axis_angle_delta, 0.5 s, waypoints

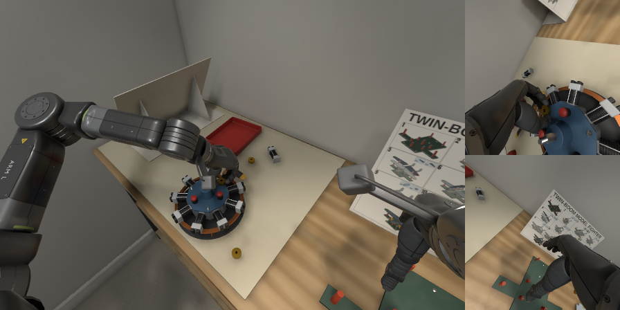R 528 -232 1073, 0 0 -100, 100 0 0, 96, tips 15 -12 123, 21 106 124, 4 106 125, -13 107 122, -28 104 102. L 528 157 938, -3 23 -97, -94 32 10, 17, tips 14 -29 124, 24 -60 125, 6 -61 125, -10 -41 58, -21 -41 52. Base. Camera 282 -156 1398, 51 53 -68, 67 -74 -8

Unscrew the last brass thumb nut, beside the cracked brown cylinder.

right position: 0.0 0.0 0.1; rotation: -0.14 -0.98 0.15 0.1
left position: 0.1 0.0 0.0; rotation: 0.02 -0.04 1.00 61.8; gripper: 0.1; thumb: 0.3 -1.8 -0.5; index: -0.2 0.9 -0.3; middle: -0.1 1.1 -0.4; ring: 0.0 -0.1 -0.1; little: 0.0 -0.1 -0.1
base: 0.0 0.0 0.0
